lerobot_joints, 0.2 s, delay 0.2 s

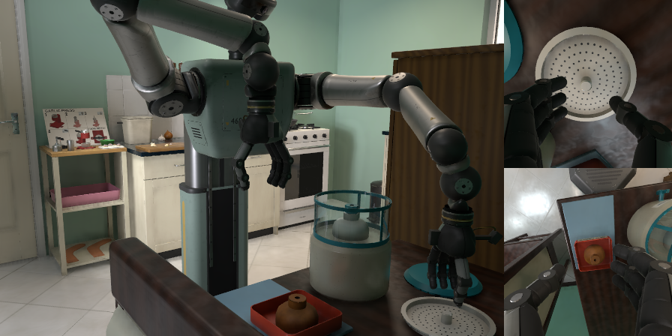R joints 131 36 -114 130 -70 26 92, 406 -147 1054, 0 0 -100, 0 100 0, 60, tips 0 -40 145, 23 40 146, 0 38 147, -23 40 146. L joints 94 11 -126 53 -62 23 -77, 672 167 832, 0 0 -100, 83 -56 0, 57, tips 0 38 144, 23 -36 147, 0 -36 146, -23 -35 147. Torso joints 727. Base. Camera 1180 -646 1252, -84 51 -18, 52 85 0
{"right_j1.pos": 131.4, "right_j2.pos": 35.7, "right_j3.pos": -113.7, "right_j4.pos": 129.9, "right_j5.pos": -69.9, "right_j6.pos": 25.9, "right_j7.pos": 91.9, "right_grip.pos": 48, "right_thumb_x.pos": 0.0, "right_thumb_y.pos": -39.8, "right_thumb_z.pos": 144.6, "right_index_x.pos": 23.0, "right_index_y.pos": 40.3, "right_index_z.pos": 146.5, "right_middle_x.pos": 0.0, "right_middle_y.pos": 37.9, "right_middle_z.pos": 146.9, "right_ring_x.pos": -23.0, "right_ring_y.pos": 40.3, "right_ring_z.pos": 146.5, "left_j1.pos": 93.6, "left_j2.pos": 10.7, "left_j3.pos": -125.6, "left_j4.pos": 53.4, "left_j5.pos": -62.5, "left_j6.pos": 22.6, "left_j7.pos": -76.8, "left_grip.pos": 45, "left_thumb_x.pos": 0.0, "left_thumb_y.pos": 37.8, "left_thumb_z.pos": 144.4, "left_index_x.pos": 23.0, "left_index_y.pos": -35.7, "left_index_z.pos": 146.6, "left_middle_x.pos": 0.0, "left_middle_y.pos": -36.5, "left_middle_z.pos": 146.3, "left_ring_x.pos": -23.0, "left_ring_y.pos": -35.4, "left_ring_z.pos": 146.6, "t1.pos": 726.7, "forward.pos": 0.0, "left.pos": 0.0, "turn_left.pos": 0.0}

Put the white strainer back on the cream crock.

{"right_j1.pos": 131.4, "right_j2.pos": 35.6, "right_j3.pos": -113.8, "right_j4.pos": 129.8, "right_j5.pos": -69.9, "right_j6.pos": 25.9, "right_j7.pos": 91.8, "right_grip.pos": 47, "right_thumb_x.pos": 0.0, "right_thumb_y.pos": -40.2, "right_thumb_z.pos": 145.2, "right_index_x.pos": 23.0, "right_index_y.pos": 40.6, "right_index_z.pos": 146.5, "right_middle_x.pos": 0.0, "right_middle_y.pos": 38.1, "right_middle_z.pos": 146.9, "right_ring_x.pos": -23.0, "right_ring_y.pos": 40.6, "right_ring_z.pos": 146.5, "left_j1.pos": 91.1, "left_j2.pos": 11.1, "left_j3.pos": -125.6, "left_j4.pos": 53.5, "left_j5.pos": -60.5, "left_j6.pos": 20.7, "left_j7.pos": -76.4, "left_grip.pos": 45, "left_thumb_x.pos": 0.0, "left_thumb_y.pos": 37.8, "left_thumb_z.pos": 144.4, "left_index_x.pos": 23.0, "left_index_y.pos": -35.5, "left_index_z.pos": 146.7, "left_middle_x.pos": 0.0, "left_middle_y.pos": -36.2, "left_middle_z.pos": 146.3, "left_ring_x.pos": -23.0, "left_ring_y.pos": -35.3, "left_ring_z.pos": 146.7, "t1.pos": 726.6, "forward.pos": 0.0, "left.pos": 0.0, "turn_left.pos": 0.0}
